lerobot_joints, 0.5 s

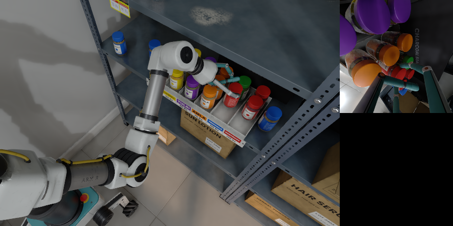R joints 37 14 -20 94 -14 -94 65, 737 -363 894, 55 -46 -70, 35 -63 69, 65, tips 0 54 154, 17 8 200, -39 22 200. Torso joints 316. Base. Camera 183 -520 1573, 40 33 -85, 63 -77 0
{"j1.pos": 37.2, "j2.pos": 14.4, "j3.pos": -19.9, "j4.pos": 93.8, "j5.pos": -13.9, "j6.pos": -93.9, "j7.pos": 65.4, "grip.pos": 37, "thumb_x.pos": 0.0, "thumb_y.pos": 53.6, "thumb_z.pos": 154.0, "index_x.pos": 16.9, "index_y.pos": 8.3, "index_z.pos": 199.9, "middle_x.pos": -38.5, "middle_y.pos": 21.6, "middle_z.pos": 199.5, "t1.pos": 316.4, "forward.pos": 0.0, "left.pos": 0.0, "turn_left.pos": 0.0}

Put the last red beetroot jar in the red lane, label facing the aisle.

{"j1.pos": 29.5, "j2.pos": 23.4, "j3.pos": -13.9, "j4.pos": 110.5, "j5.pos": 2.9, "j6.pos": -90.5, "j7.pos": 49.6, "grip.pos": 28, "thumb_x.pos": 0.0, "thumb_y.pos": 53.7, "thumb_z.pos": 153.9, "index_x.pos": 3.0, "index_y.pos": 8.7, "index_z.pos": 196.3, "middle_x.pos": -24.8, "middle_y.pos": 17.7, "middle_z.pos": 197.6, "t1.pos": 316.3, "forward.pos": 0.1, "left.pos": 0.0, "turn_left.pos": 0.0}
